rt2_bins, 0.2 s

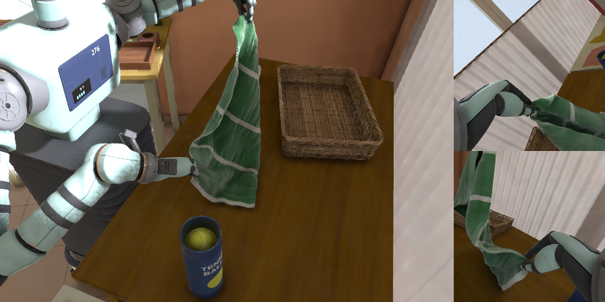R 440 -111 947, 14 54 -83, 94 19 28, 0, tips 12 33 105, 15 46 106, 5 38 52. L 475 144 1220, 27 -14 -95, -87 38 -30, 0, tips 12 -38 105, 13 -52 106, 5 -38 52. Base. Camera 688 -555 1514, -25 67 -70, 94 35 0

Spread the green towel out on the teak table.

0 135 109 161 111 106 133 255 128 128 128 128 128 128 128 128 128 129 157 111 121 113 122 254 128 128 128 128 128 128 128 128 128 128 128 128
